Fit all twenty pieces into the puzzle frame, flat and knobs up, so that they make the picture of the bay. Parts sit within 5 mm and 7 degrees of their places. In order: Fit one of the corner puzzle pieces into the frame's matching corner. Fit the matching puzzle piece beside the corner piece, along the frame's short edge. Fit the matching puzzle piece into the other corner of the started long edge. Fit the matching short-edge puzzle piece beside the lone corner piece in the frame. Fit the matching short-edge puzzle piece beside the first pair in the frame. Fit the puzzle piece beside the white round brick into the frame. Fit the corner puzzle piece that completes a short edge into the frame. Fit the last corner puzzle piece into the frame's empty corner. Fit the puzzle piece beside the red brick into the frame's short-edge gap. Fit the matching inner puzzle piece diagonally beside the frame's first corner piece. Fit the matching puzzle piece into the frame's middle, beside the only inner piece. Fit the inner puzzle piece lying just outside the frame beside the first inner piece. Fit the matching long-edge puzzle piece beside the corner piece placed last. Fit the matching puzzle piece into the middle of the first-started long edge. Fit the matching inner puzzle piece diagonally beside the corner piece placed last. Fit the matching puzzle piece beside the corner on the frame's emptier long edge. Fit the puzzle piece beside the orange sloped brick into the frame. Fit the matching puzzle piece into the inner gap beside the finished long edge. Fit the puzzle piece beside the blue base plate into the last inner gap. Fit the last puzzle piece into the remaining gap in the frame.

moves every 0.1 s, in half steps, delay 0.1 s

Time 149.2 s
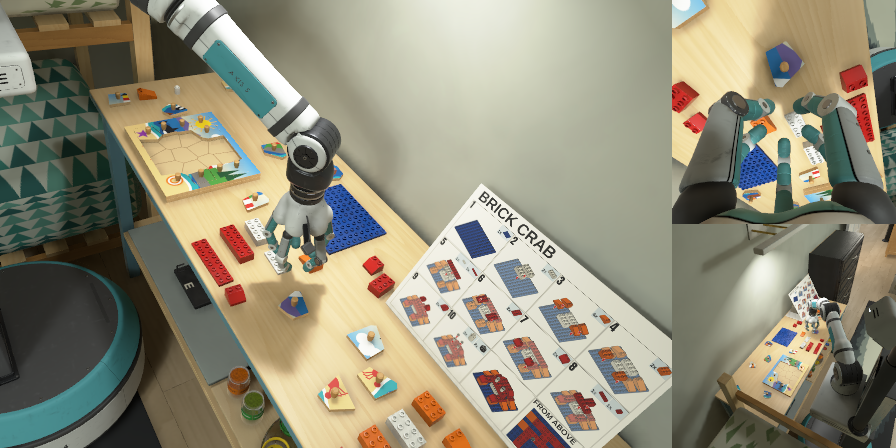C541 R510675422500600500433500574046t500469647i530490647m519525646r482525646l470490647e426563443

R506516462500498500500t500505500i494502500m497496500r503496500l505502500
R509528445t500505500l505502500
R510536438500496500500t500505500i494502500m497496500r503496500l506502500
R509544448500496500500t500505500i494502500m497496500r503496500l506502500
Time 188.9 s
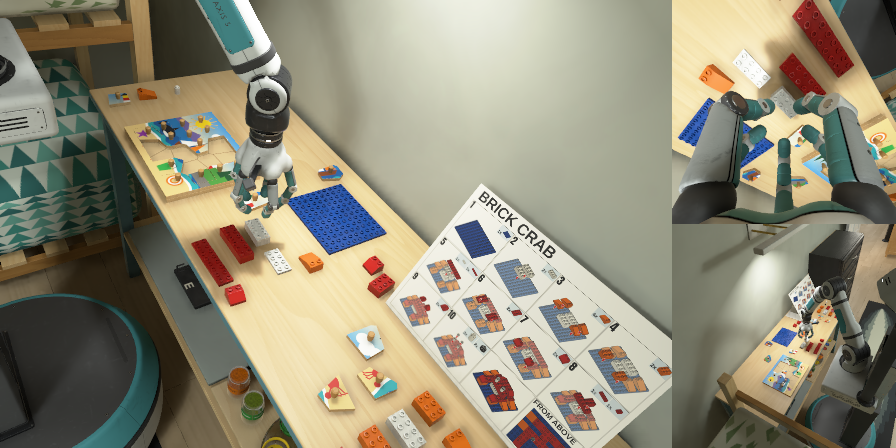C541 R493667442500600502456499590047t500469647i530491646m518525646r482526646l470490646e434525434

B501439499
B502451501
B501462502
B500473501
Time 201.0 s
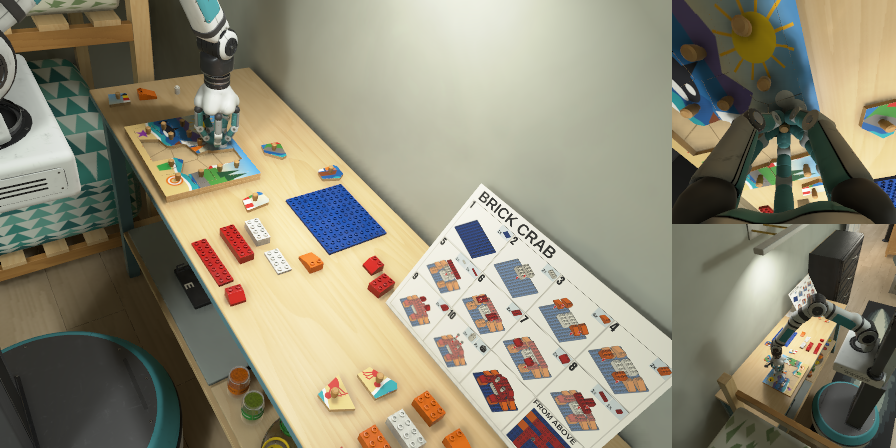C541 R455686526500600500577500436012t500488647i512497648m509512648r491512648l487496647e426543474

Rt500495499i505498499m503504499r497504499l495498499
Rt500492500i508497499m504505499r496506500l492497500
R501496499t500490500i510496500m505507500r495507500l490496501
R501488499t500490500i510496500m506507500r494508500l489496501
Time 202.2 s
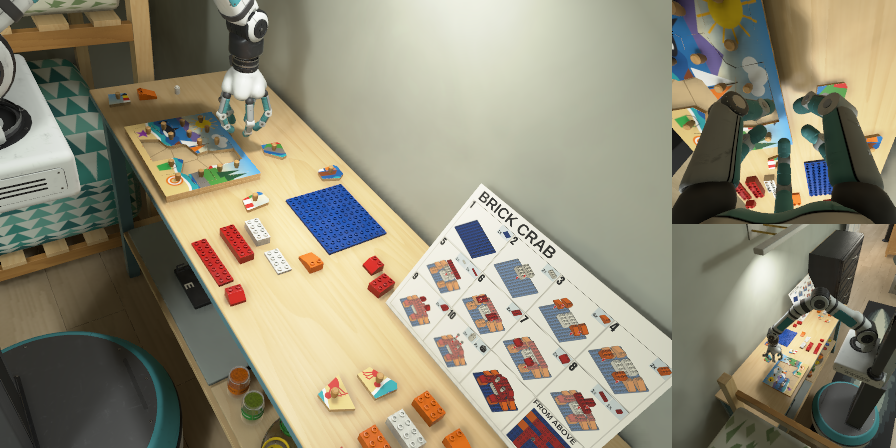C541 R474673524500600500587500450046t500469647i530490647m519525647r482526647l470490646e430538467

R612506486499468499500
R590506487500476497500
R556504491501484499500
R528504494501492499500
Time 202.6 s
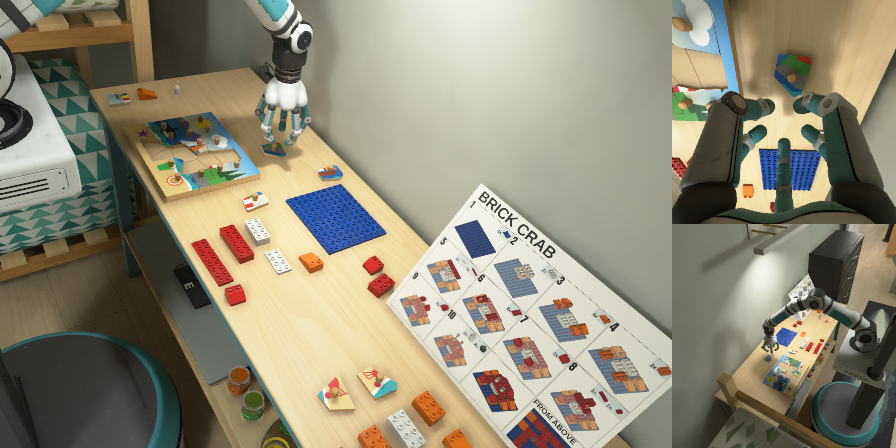C541 R496674522500600500595500470046t500469647i530490647m519525647r482526647l470490646e442546465

hold
R501502499
R500500497500500500500
hold
R497502500t500502500i498501500m499499500r501499500l501500500
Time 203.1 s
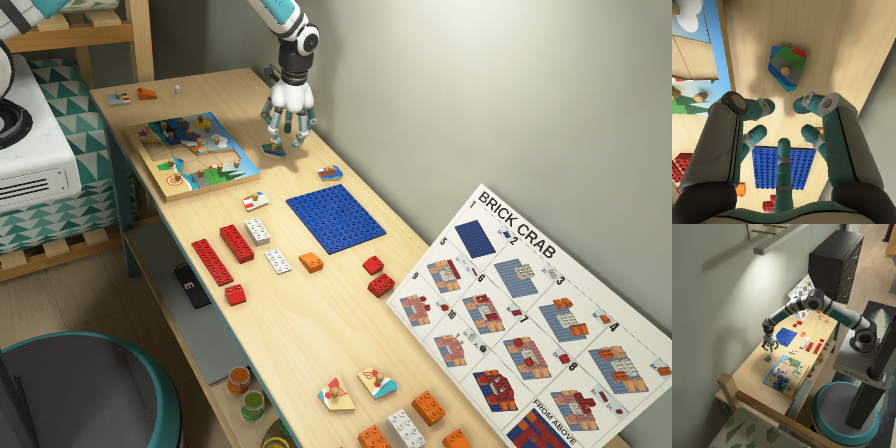C541 R498674521500600500596500472046t500469647i530490647m519525647r482526647l470490646e443548464

R489506511t500505500i495502500m497496500r503496500l504501500
R482512524500502500500t500505500i495502500
R472524537500504500500t500505500i495502500m497496500r503496500l504502500
R468534544500504500500t500505500i495502500m497496500r503496500l504502500
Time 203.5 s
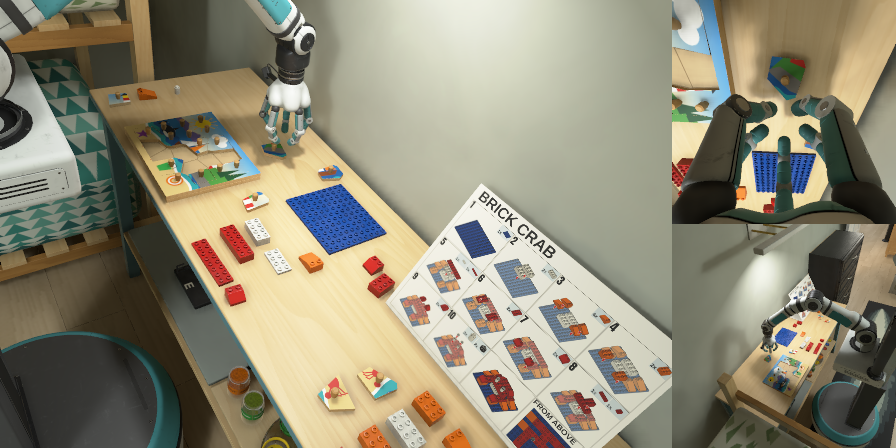C541 R496676525500600500596500471038t500474647i526492647m516522647r484522647l474491646e443549466

R472542534t500505500i495502500m497496500r503496500l504502500
R481542523t500505500i494502500m497496500r503496500l505501500
R492538509t500505500i494502500m496496500r503496500l505501500
R497534503t500505500i494502500m496495500r503496500l505501500
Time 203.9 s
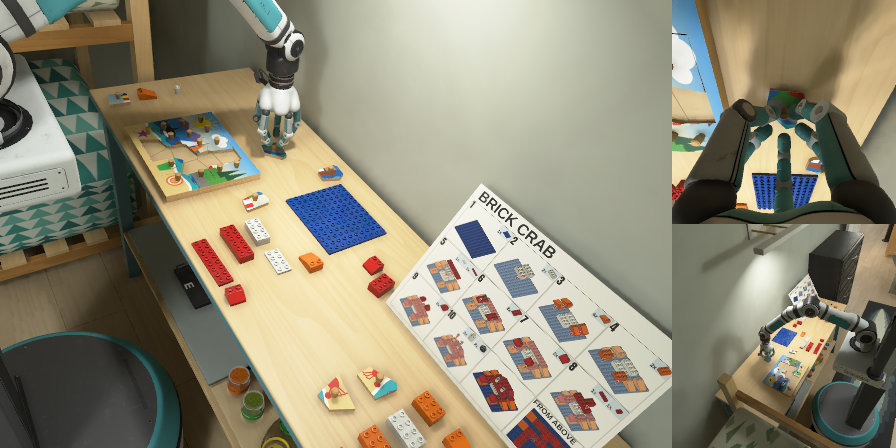C541 R491684532500600499595500470026t500480647i520494647m513517647r487518647l478493647e441557472

R500526497t500505500i494502500m496495500r503495500l505502500
R501518499t500505500i494502500m497495500r503495500l505502500
Rt500505500i494502500m496495500r503495500l505502500
Rt500505499i493502499m496495499r504495499l505502499
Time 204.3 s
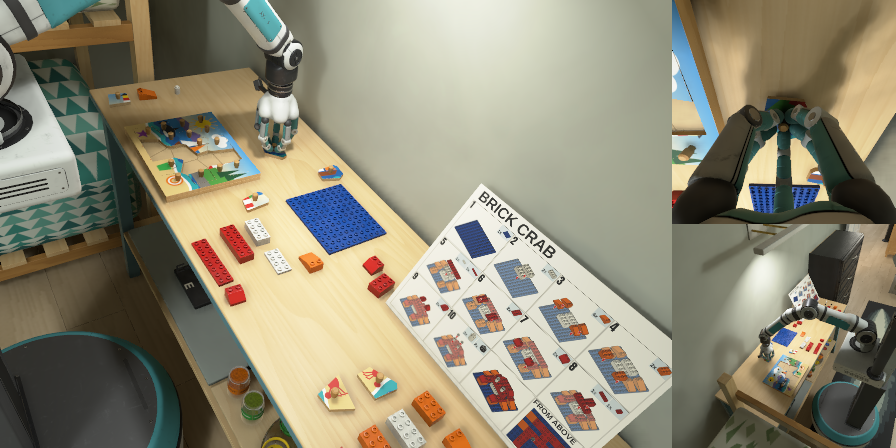C541 R491689533500600500595500470012t500487647i512496648m508511647r491512647l485495647e442561473

Rt500502499i493502499m496494499r503497499l506502499
R497500497500502500500i496501498m498497498r502498498l502500499
Rt500506497i491503494m495493495r505493495l507502496
R500502497t500510495i486505490m492488491r509488492l512504492
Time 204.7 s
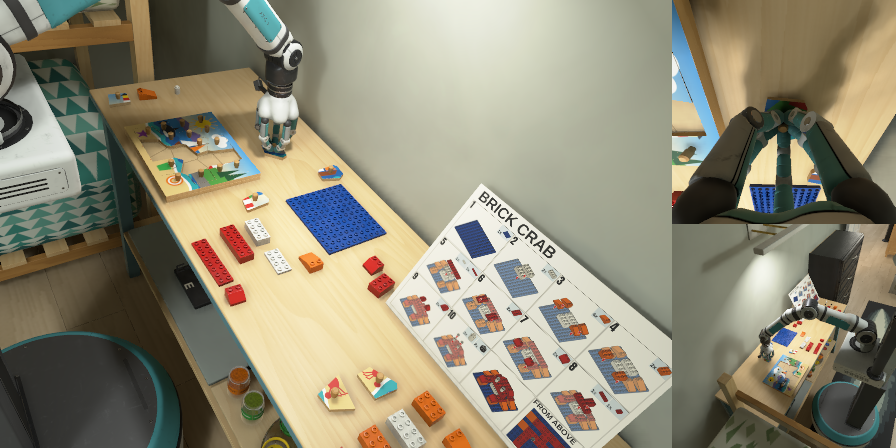C541 R490689533500600500595500469010t500487647i511497648m507510648r491511647l486495647e442561473

Rt500512493i483505488m490486489r510486490l515505490
hold
R499496499t500511494i484504490
R499482499m491487490
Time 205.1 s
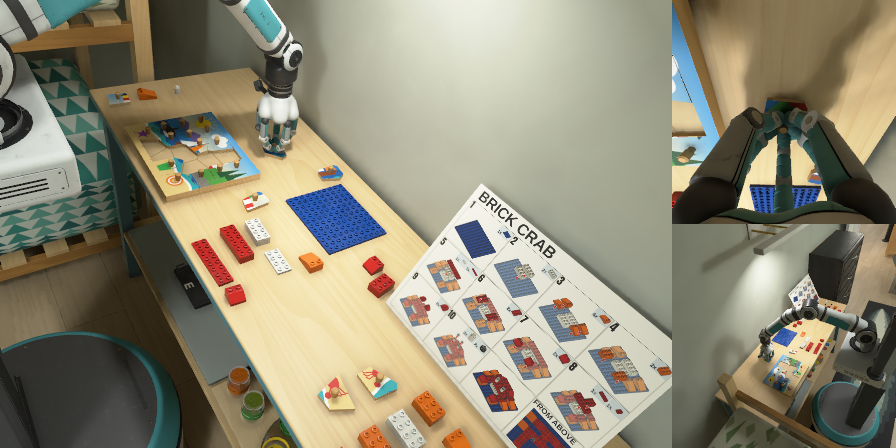C541 R491689533500600500595500469008t500489646i510497647m506509647r492510647l487496646e442561473

R499466499
R496446493500504500500
R486432486500510500500
R461436468500524500500
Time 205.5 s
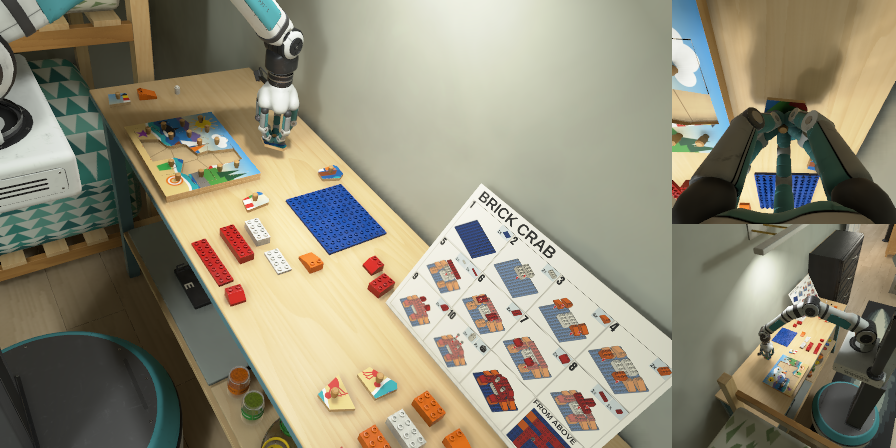C541 R490680532500600500594500467008t500489646i510497647m506509647r492510647l487496646e441556472

R438452449500540500500
R415472429500556500500
R400488417500568500500
R394496411501572501500
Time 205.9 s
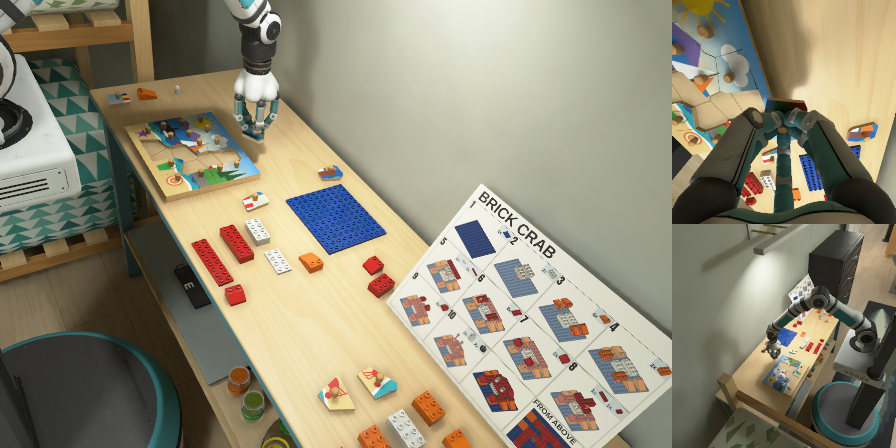C541 R475671520501600500578500438008t500489646i510497647m506509647r492510647l487496646e433538465

R393498410500574503500
R393498410499574501500
R395498413499570501500
R410498424499562501500
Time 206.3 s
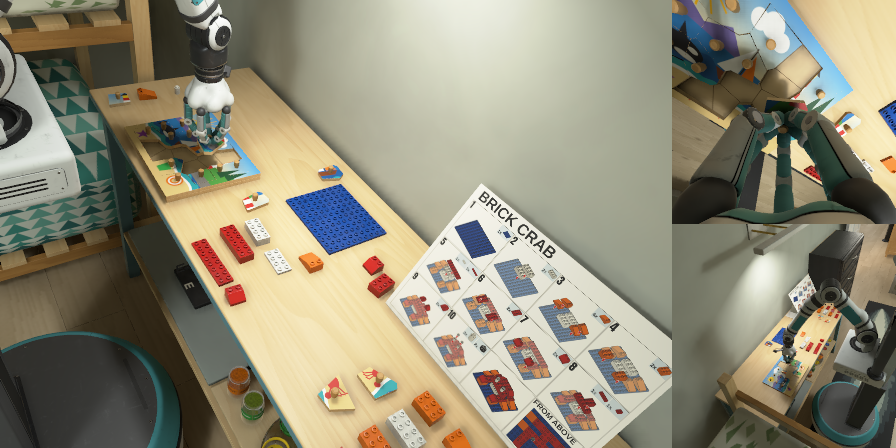C541 R452670502501600500534500406008t500489646i510497647m506509647r492510647l487496646e423524457

R427498437499550501500
R453500460499532501500
R477500481500516500500
R493500493500506500500
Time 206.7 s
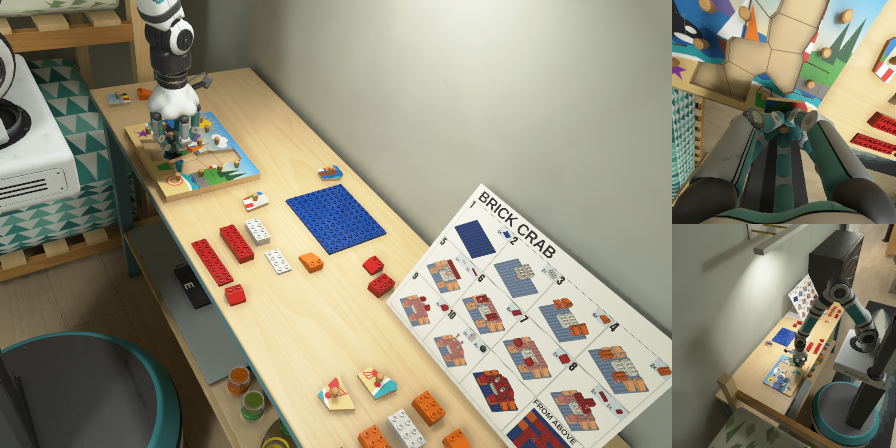C541 R438670491500600500503500400008t500489646i510497647m506509647r492510647l487496646e415518452

Ri484503490l514506491
R500502497500500503500
hold
R500502497500500500500
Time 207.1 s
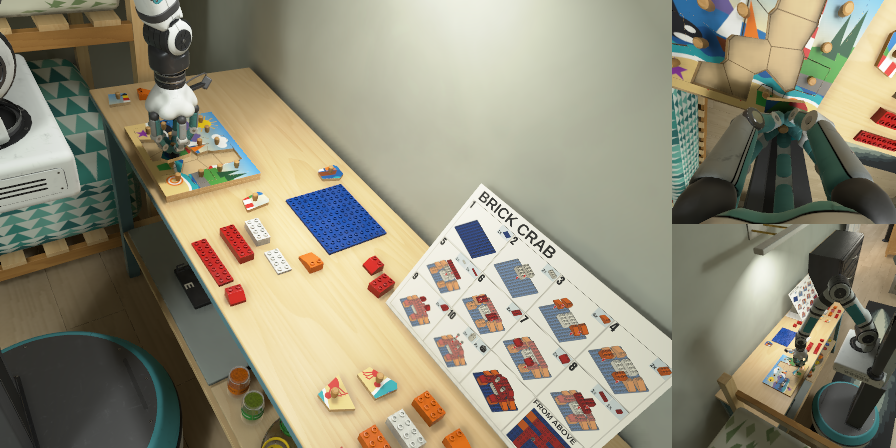C541 R437670490499600500502500400008t500489646i510497647m507509647r492510647l487496646e415517452

hold
hold
R507506510
R516514524
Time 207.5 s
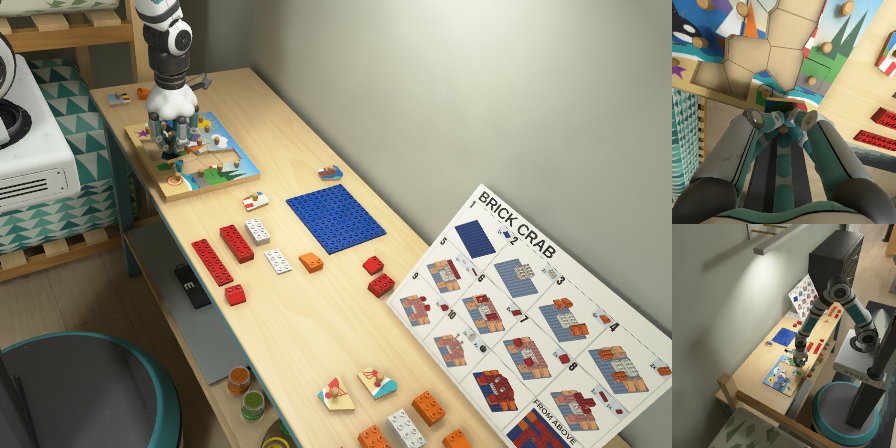C541 R438670490500600500502500400008t500489646i510497647m506509647r492510647l487496646e415517452

R526526536m490488490
R532538542500502500500
R529544539
R520546528
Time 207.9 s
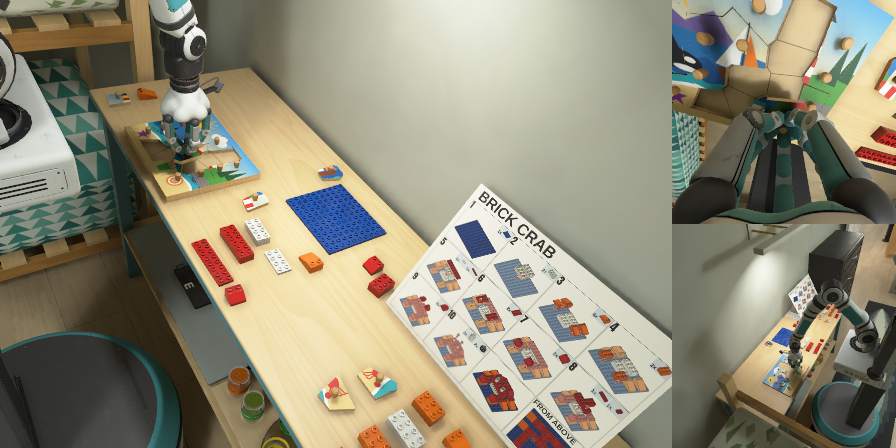C541 R443676499500600499501499400008t500489646i510497647m506509647r492510647l487496646e419523458

R510540513
R503532503
R501524499
R500518497
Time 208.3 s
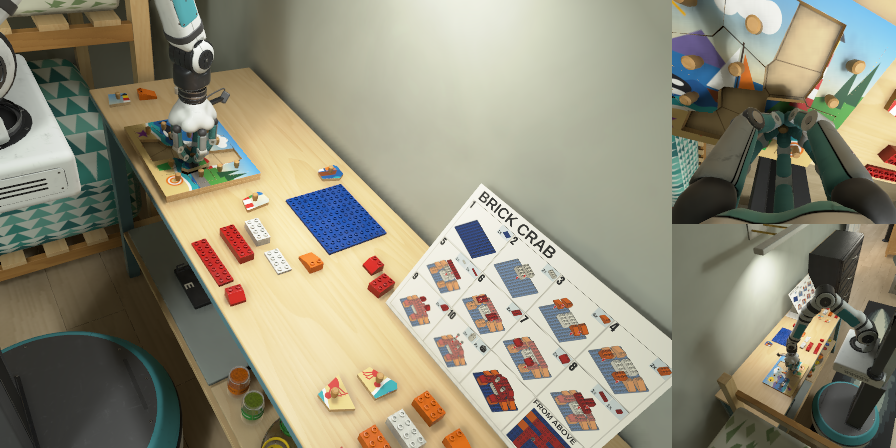C541 R445684502500600499501499400008t500489646i510497647m506509647r492510647l487496646e423531464

R500512494
R498508493
R498506493
R498504493
